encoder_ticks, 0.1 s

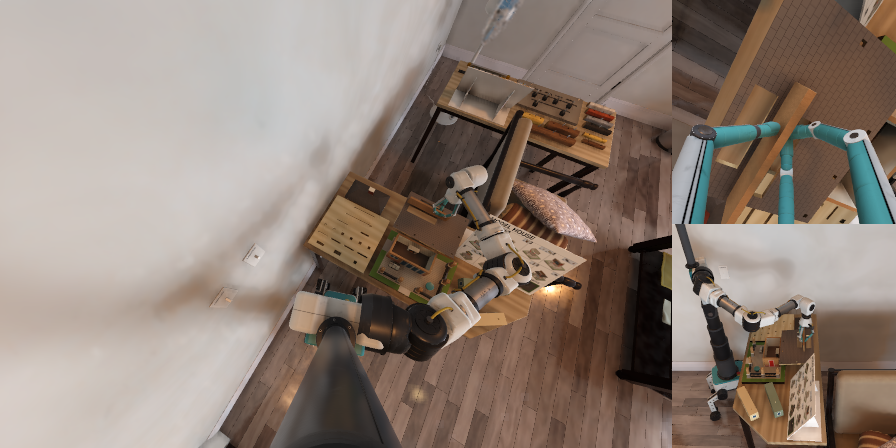R joints 62 54 -68 85 77 -92 -134, 584 -413 175, -9 2 -100, -95 31 9, 4, tips 0 -11 197, 4 6 196, -4 6 196. Torso joints 509. Base. Camera 33 0 1212, 35 8 -93, 20 -98 -1
2757,2662,1274,3015,2929,1006,526,4,0,-11,197,4,6,196,-4,6,196,509,0,0,2048

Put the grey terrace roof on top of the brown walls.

2744,2754,1277,3202,2972,978,625,37,0,17,184,-25,-15,178,25,-15,179,509,0,0,2048
